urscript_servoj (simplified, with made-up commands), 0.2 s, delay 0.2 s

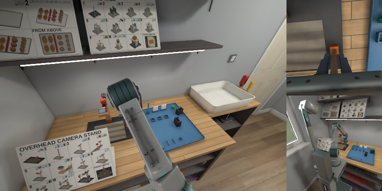R joints -22 45 -21 95 21 44 -8, 605 68 90, 0 0 -100, -2 -100 0, 23. Torso joints 608. Base. Camera 7 124 775, 77 -24 -59, -30 -96 0
servoj([-0.3768, 0.7848, -0.3592, 1.6602, 0.3690, 0.7631, -0.1362])
rq_move(201)
set_torso([0.608])
set_base([0.000, 0.000, 0.0000])

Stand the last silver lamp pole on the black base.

servoj([-0.3883, 0.7359, -0.3758, 1.6520, 0.3456, 0.8187, -0.1182])
set_base([0.000, 0.000, 0.0001])
